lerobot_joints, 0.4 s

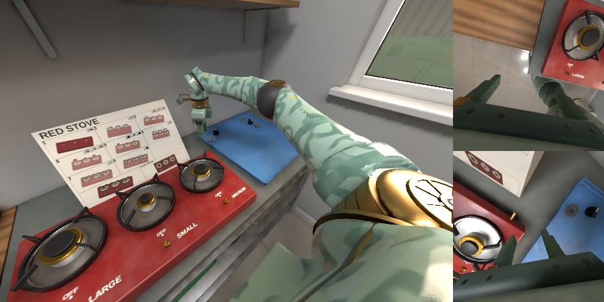R joints 102 34 -98 50 -117 107 -64, 624 -341 157, 0 1 -100, 72 -70 0, 52. L joints 158 73 -130 122 154 -121 86, 357 355 283, 0 0 -100, 0 -100 0, 110. Torso joints 333. Base. Head -41 40. Camera 133 -55 519, 58 -50 -64, -65 -76 0
{"right_j1.pos": 101.8, "right_j2.pos": 34.2, "right_j3.pos": -98.3, "right_j4.pos": 50.3, "right_j5.pos": -116.8, "right_j6.pos": 106.5, "right_j7.pos": -63.9, "right_grip.pos": 47, "left_j1.pos": 157.9, "left_j2.pos": 73.1, "left_j3.pos": -130.4, "left_j4.pos": 122.0, "left_j5.pos": 154.4, "left_j6.pos": -121.1, "left_j7.pos": 86.0, "left_grip.pos": 100, "t1.pos": 333.0, "forward.pos": 0.0, "left.pos": 0.0, "turn_left.pos": 0.0, "pan.pos": -40.6, "tilt.pos": 39.9}

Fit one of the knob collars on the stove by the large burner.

{"right_j1.pos": 101.8, "right_j2.pos": 34.1, "right_j3.pos": -98.3, "right_j4.pos": 50.2, "right_j5.pos": -116.8, "right_j6.pos": 106.5, "right_j7.pos": -63.9, "right_grip.pos": 47, "left_j1.pos": 157.9, "left_j2.pos": 73.1, "left_j3.pos": -130.4, "left_j4.pos": 121.9, "left_j5.pos": 154.4, "left_j6.pos": -121.1, "left_j7.pos": 86.0, "left_grip.pos": 100, "t1.pos": 333.0, "forward.pos": 10.5, "left.pos": -112.1, "turn_left.pos": 0.0, "pan.pos": -40.6, "tilt.pos": 39.9}
